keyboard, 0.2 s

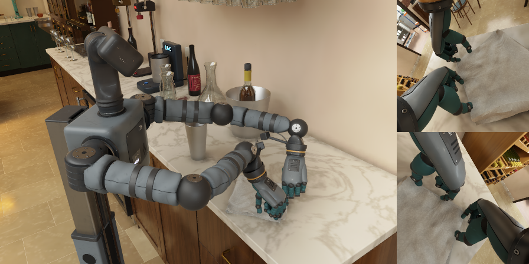R 174 695 806, -15 99 8, 88 17 -43, 22, tips 15 21 124, 15 73 126, 6 44 74, -10 40 66, -21 39 59. L 254 696 894, 5 99 16, 29 -16 94, 34, tips 15 -12 124, 15 -80 126, 7 -44 74, -10 -40 66, -22 -39 59. Camera 716, -3 45 89, 100 6 0

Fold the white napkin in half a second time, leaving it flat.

R> d1 r6 s1 x1 L> z2
